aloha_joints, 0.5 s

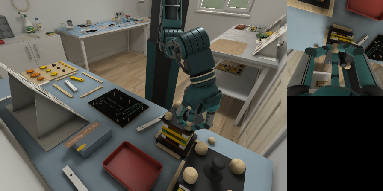R joints -14 29 82 22 -85 147, 538 155 159, -11 -5 -99, -61 -79 11, 18, tips 0 -18 153, 15 8 153, -15 9 153. Torso joints 799. Base. Camera 900 75 501, -80 -16 -58, -23 97 3
[-0.245, 0.513, 1.427, 0.391, -1.487, 2.557, 0.12, 0.000, -0.018, 0.153, 0.015, 0.008, 0.153, -0.015, 0.009, 0.153, 0.799, 0.000, 0.000, 0.000]

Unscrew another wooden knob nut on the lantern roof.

[-0.189, 0.745, 0.950, 0.703, -1.878, 1.592, 0.01, 0.000, -0.010, 0.150, 0.011, 0.006, 0.153, -0.009, 0.005, 0.151, 0.798, 0.000, 0.000, 0.000]
